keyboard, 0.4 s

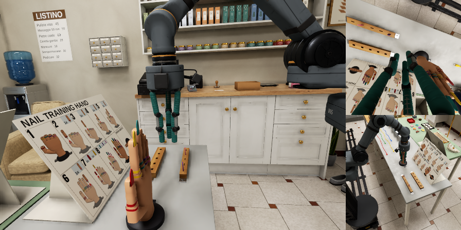R -21 195 535, 0 100 0, 80 0 -60, 25. Base. Camera 1127, -1 24 97, 100 4 0

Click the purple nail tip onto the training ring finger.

> d27 f66 w55
